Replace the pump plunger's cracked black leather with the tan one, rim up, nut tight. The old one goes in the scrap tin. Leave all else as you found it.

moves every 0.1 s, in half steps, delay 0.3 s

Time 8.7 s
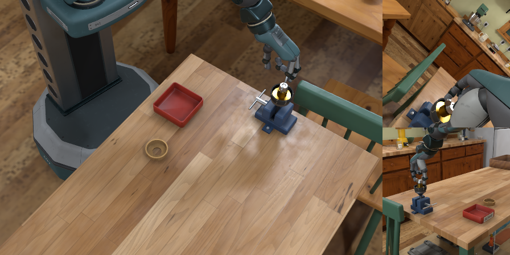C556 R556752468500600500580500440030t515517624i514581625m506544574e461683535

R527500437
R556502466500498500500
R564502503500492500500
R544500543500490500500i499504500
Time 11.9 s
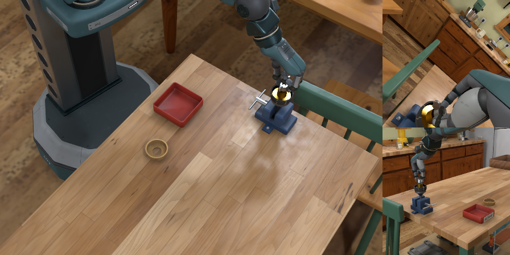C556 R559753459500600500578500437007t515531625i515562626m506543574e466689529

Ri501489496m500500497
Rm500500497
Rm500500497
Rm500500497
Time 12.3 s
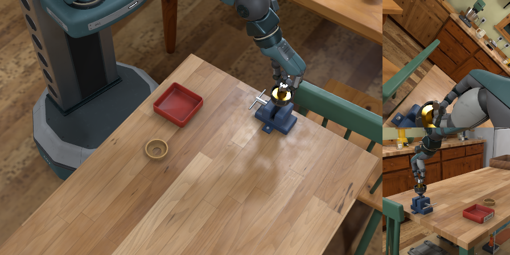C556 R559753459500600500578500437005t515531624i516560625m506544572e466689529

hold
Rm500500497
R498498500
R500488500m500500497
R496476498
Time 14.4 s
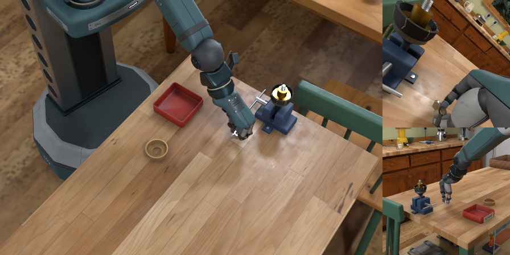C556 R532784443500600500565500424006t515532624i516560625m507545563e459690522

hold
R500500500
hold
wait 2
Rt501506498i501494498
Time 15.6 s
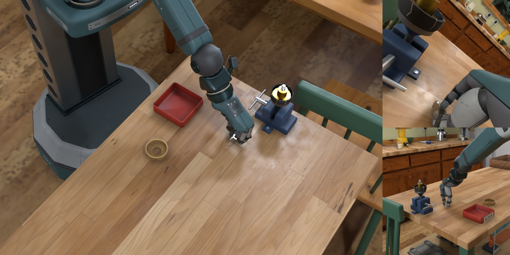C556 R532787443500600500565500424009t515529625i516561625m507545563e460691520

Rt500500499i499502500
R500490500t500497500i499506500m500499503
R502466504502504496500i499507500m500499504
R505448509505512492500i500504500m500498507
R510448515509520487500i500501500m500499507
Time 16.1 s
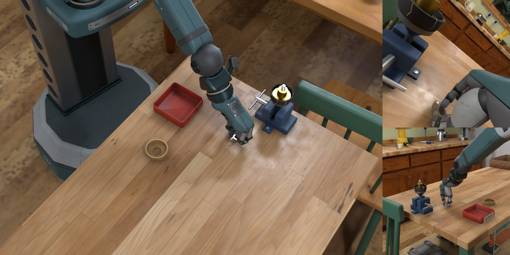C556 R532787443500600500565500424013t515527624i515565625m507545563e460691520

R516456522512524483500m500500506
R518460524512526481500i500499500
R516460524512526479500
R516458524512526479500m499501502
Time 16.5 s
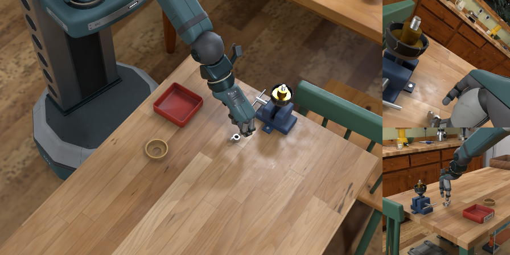C556 R534777445508600505557500418017t515524624i515570625m507543571e458688524

R517458526510524477500
R517458528511524475500m500500501
R519456530509524475500
R519454530509522473500
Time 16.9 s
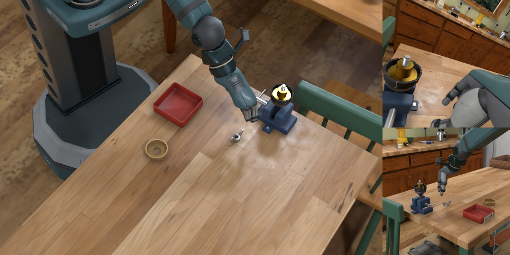C556 R538768450524596511540500408017t515524624i515570625m506543574e456683528

R521452532507520473500
R520450534507518471500
R521454532505516470500
R517462528505512476500
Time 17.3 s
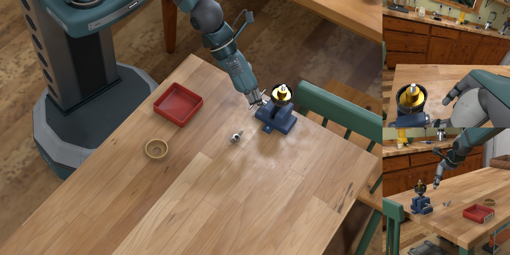C556 R543758457545589511524500403017t515524624i515570625m506543574e452679535

R514472520504506482500
R507486509
R502496504500500498500
hold
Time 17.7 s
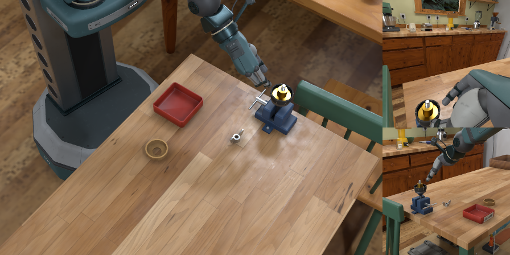C556 R547749463562578509514500401017t515524624i515570625m506543574e448675541

hold
R515514488
R529530475
R535540474
R534536482
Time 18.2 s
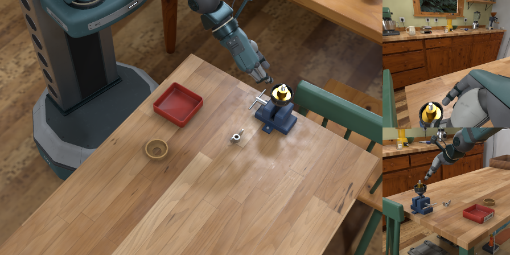C556 R548747464564577508513500401017t515524624i515570625m506543574e448675542

R529530491500498498500
R522528498500498500500
R512518501
R504504500
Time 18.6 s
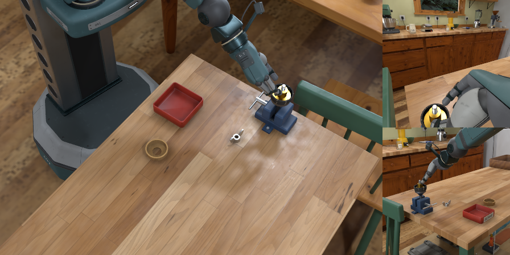C556 R554754459563577509513500401017t515524624i515570625m506543574e455679536

hold
Rt499505500i500495500
hold
Rt500505500i501495500
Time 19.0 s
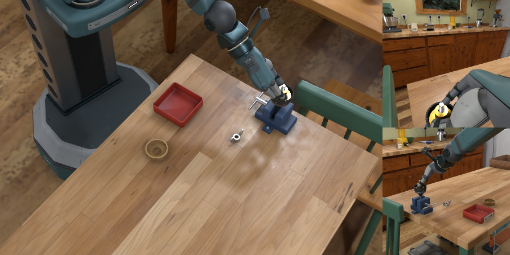C556 R558758459563577510515500401017t515524624i515570625m506543574e457681534

Rt500505500i500494500
Rt500501500i500498500
Rt501505498i501495498m500500499
Rt501509497i502491497m500500497
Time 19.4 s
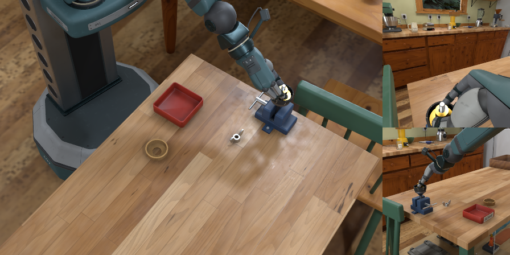C556 R558758459563577510515501401011t515528624i515566626m507543574e458682534

Rt501510497i501490497
Rt501510497m500500497
Rm500500497
Rm500500497
Rm500500497
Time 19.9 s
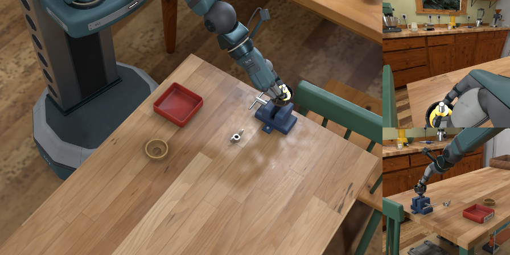C556 R558758459563577510515500401009t515530624i516564625m507543572e458682534

hold
R500496500t501509498m500500497
R500480500
R500462500m500500497
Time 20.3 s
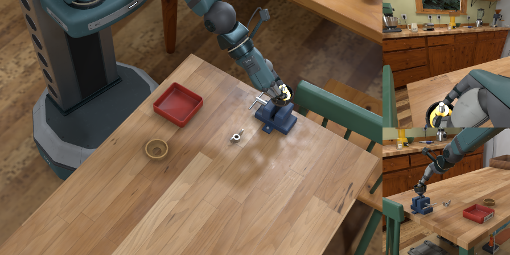C556 R558758459563577510515500401009t515530624i515564625m507544568e458682534

R498450502
R494444501
R474450503500502500500m500501499
R449460509500504500500
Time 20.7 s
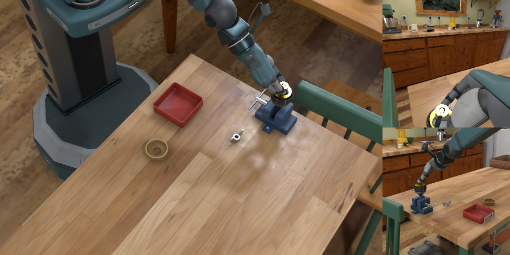C556 R558753459563577510514500401009t515530624i515564625m507544564e457681535

R424482512500506500500
R412508515500508500500
R418542513500508500500
R434568511500508500500
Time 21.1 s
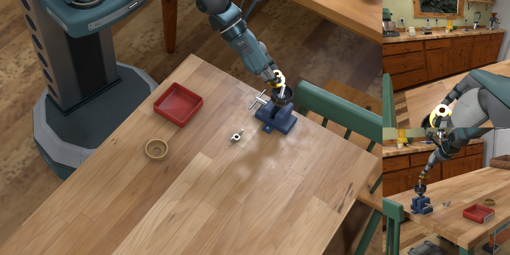C556 R552744460564577508513500401009t515530624i515564625m507544563e451677539

R451588505
R463594504500504500500
R467598505500504500500
R469596505502504502500
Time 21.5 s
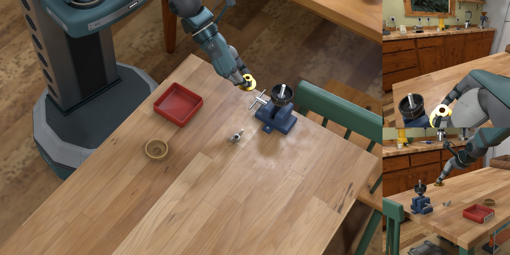C556 R534754463565576504506500400009t515530624i515564625m507545563e443672544

R478584502
R488568501
R496548500
R498532500
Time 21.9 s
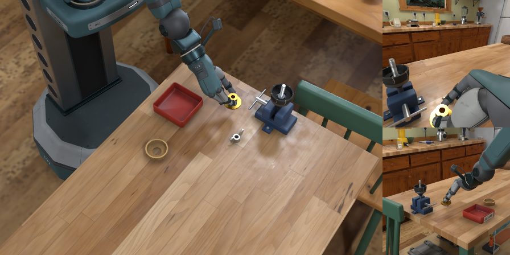C556 R528774464564577503504500400009t515530624i515564625m507545563e446675539

R498516500
hold
hold
hold
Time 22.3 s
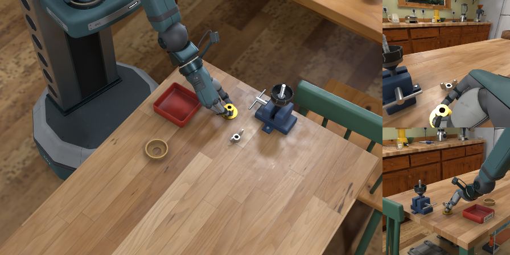C556 R527784464564577503503500400009t515530624i515564625m507545563e451679534

R500500500500500498500t500507498i501493498
Rt500502499i500498499
R500500500500500500500t500499500i500501500
Rt500497500i500503500
Rt500496500i500504500
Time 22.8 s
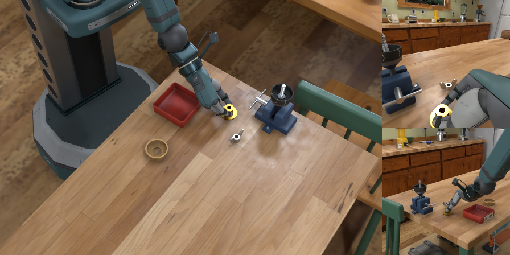C556 R527784464564577502503500400010t515530624i515564625m507545563e451679533

hold
Rm500499504
Ri500501500m500499507
R500494500t500493500i500507500m500499507
R502468500t500482500i500518500m499500506
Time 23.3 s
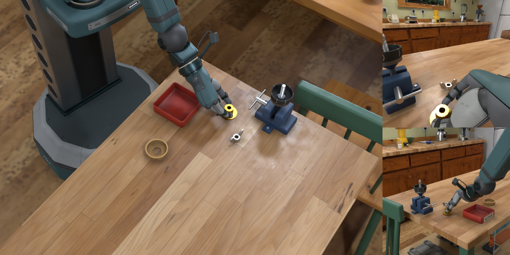C556 R527784464564577502503500400016t515525624i515568625m507544563e451679533

R508438501500500498500t500482500i500518500m499500504
R532420501500498496500m500500503
R556414502501494494500
R570414501501494494500
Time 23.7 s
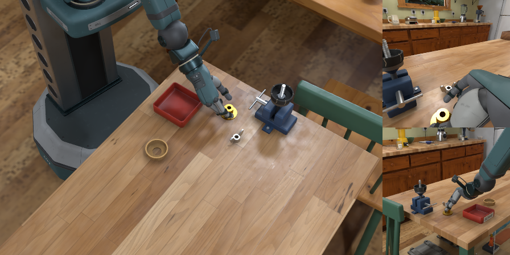C556 R527782463564577502503500400027t515518624i515577625m507543571e450678535

R570416501501494494500
R560426502499494494500
R548442503501496494500
R526466501500498496500
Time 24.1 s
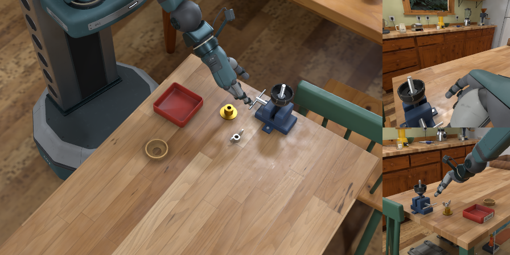C556 R539762464567574505507500400045t515506624i515588625m507543574e447675540

R510490501
R502500500
hold
R502502498
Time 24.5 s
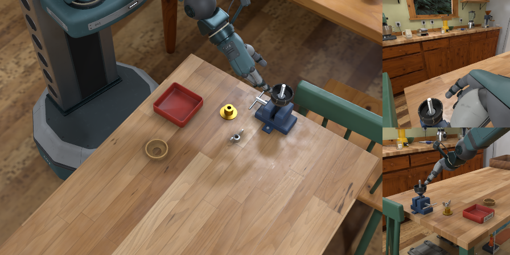C556 R547751464569572506509500400045t515505624i515588625m507543574e448675542

R513514487
R529526477
R537536474
R536534480500498500500
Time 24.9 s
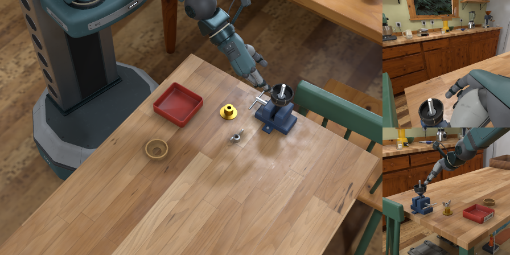C556 R548752464569572506509500400045t515505624i515588625m507543574e448675541

R529530489
R525526497500498500500
R514516501
R504504500
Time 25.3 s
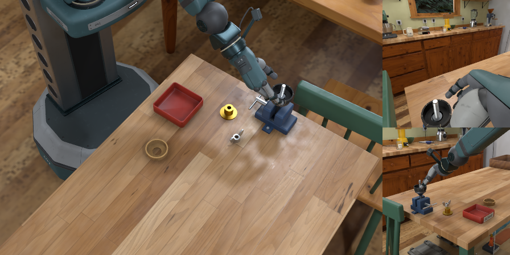C556 R555759459569572507510500400045t515505624i515588625m507543574e455680536

hold
Rt500507500i500494500
hold
Rt500506500i500494500
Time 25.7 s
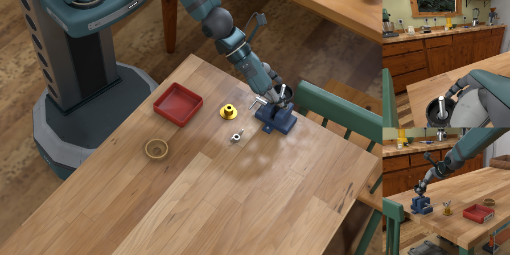C556 R558761459569572508511500401045t515505624i515588625m507543574e458682534

Rt500504500i500494500
Rt500504500i500495500
Rt501500500i500499500
Rt501504500i501496500m500500499
Rt501508500i501492500m500500497
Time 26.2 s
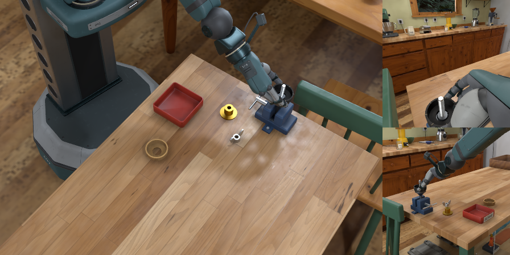C556 R558761459569572508511500401034t515512624i515581625m507543574e458682534

Rt500509500i501491500
Rt500510499i500490499m500500497
Rt500510499m500500497
Rm500500497
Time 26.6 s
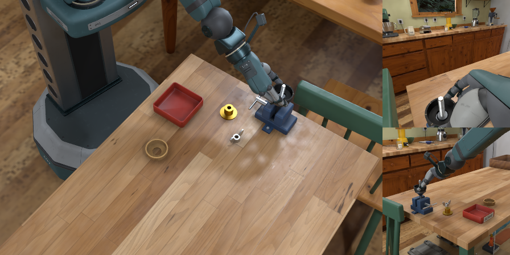C556 R558761459569572508511500401033t515514624i515579625m507543572e458682534

Ri501490499m500500497
R500498500
R500480500m500500497
R500458500
R500444502m500500497
R496442502
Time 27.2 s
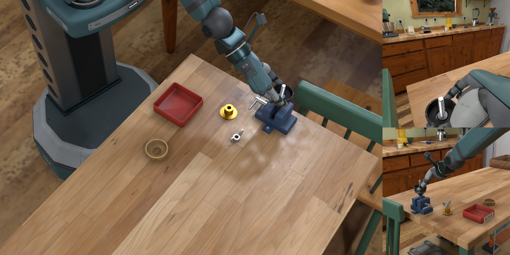C556 R558761459569572508511501401031t515515624i515578625m507543567e458682534

R471448505500500502500
R443458510499502506500m500501499
R416476515499502508500
R401494520499504510500
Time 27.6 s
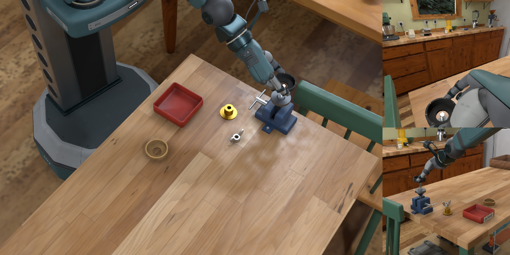C556 R557750459569572508511500401031t515515624i515578625m507543564e455679536

R393506521499504512500
R393516521499504514500
R395528519501504514500
R400540517501506512500
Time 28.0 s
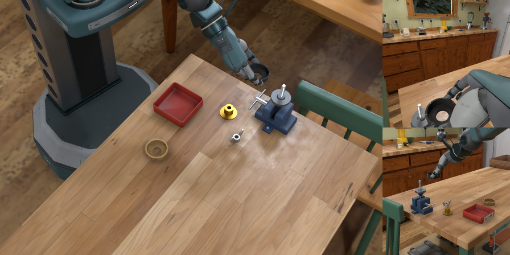C556 R538746463565576505508500400032t515515624i515578625m507544563e444673544

R404552516501506510500
R408562514499506510500
R410566515501506512500
R414564515501506510500
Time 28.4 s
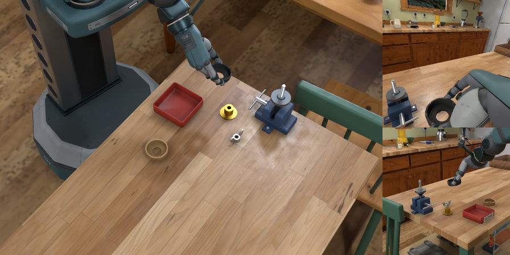C556 R519751466559581503505500400032t515515624i515578625m507544563e433669552

R426554512501506508500
R443542508499504508500
R466524502
R486508501500502502500
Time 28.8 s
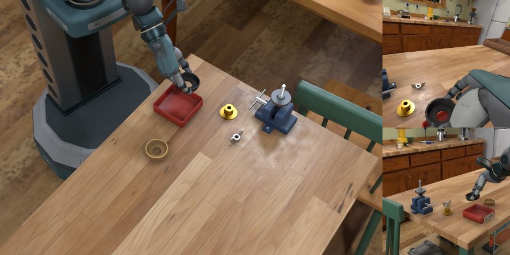C556 R498766471552585500500500400032t515515624i515578625m507544563e429668556

hold
hold
R503520486
R507538477
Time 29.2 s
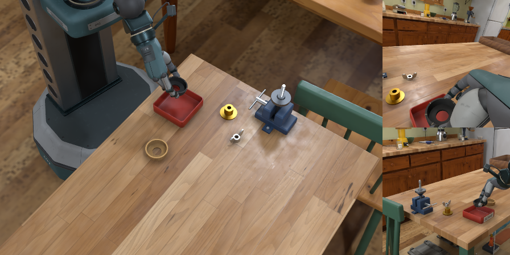C556 R492771471550586499498500400032t515515624i515578625m507544563e428668556

R506544479502502500500
R501536488
R498532496
R500532498
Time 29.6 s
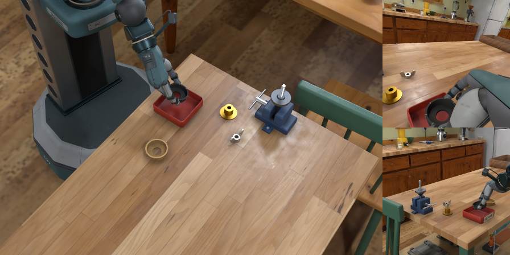C556 R493776468550587499498500400032t515515624i515578625m507544563e431669551

R500520500
hold
hold
hold
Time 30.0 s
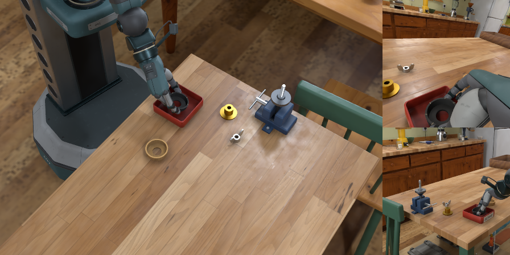C556 R493783467550587499497501400032t515515624i515578625m507544563e434671545

Rt500507499i501493499m500501500
Rt500502500i500498500m500501500
Rt500499500i500501500m500499500
Rt500497500i500503500m500499500
Rt500496500i500504500
hold
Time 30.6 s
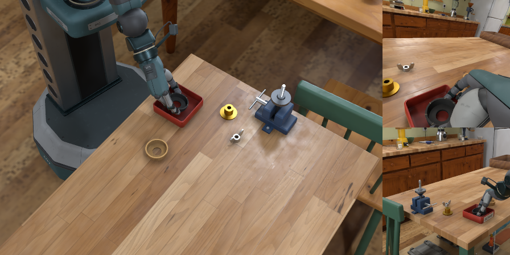C556 R493783467550587499497500400033t515514624i515579625m507545563e435671544

Rt500499500m500500502
Rm500500506
R498496498t500495500i500505500
R491476491500504498500m500500506
